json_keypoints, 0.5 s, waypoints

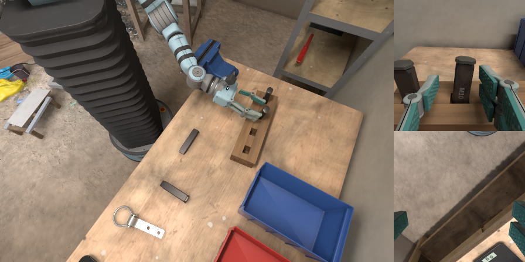R 552 -212 246, 0 0 -100, 0 100 0, 120. L 489 568 93, 60 76 -24, 79 -62 0, 53. Camera 793 313 662, -43 6 -90, 23 97 -5
{"right": {"points": [552.5, -211.5, 366.4, 552.5, -281.5, 246.4, 552.5, -141.6, 246.3]}, "left": {"points": [417.5, 476.5, 120.9, 518.1, 545.7, 92.4, 460.7, 590.8, 92.7]}}

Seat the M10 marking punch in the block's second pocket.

{"right": {"points": [552.5, -211.6, 366.3, 552.4, -281.7, 246.4, 552.4, -141.7, 246.3]}, "left": {"points": [432.4, 492.7, 128.6, 529.3, 559.1, 84.6, 471.5, 603.8, 85.5]}}
